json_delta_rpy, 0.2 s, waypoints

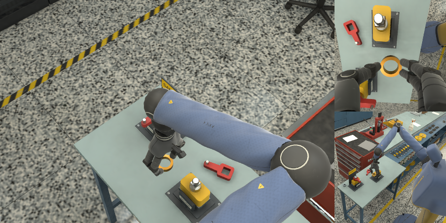R 679 -142 177, 1 0 -100, -91 42 0, 47, tips 0 -35 176, 15 34 178, -15 35 178. Camera 50 -434 1496, 51 23 -83, 40 -91 0

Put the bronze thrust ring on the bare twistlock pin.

{"arm": {"position": {"x": -6.4, "y": -50.9, "z": 12.6}, "rotation": {"roll": -0.4, "pitch": 0.9, "yaw": 0.0}, "grip": 0.21, "thumb": {"thumb_x": 0.0, "thumb_y": 21.2, "thumb_z": -6.3}, "index": {"index_x": 0.0, "index_y": -16.8, "index_z": -4.0}, "middle": {"middle_x": 0.0, "middle_y": -17.7, "middle_z": -4.1}}}
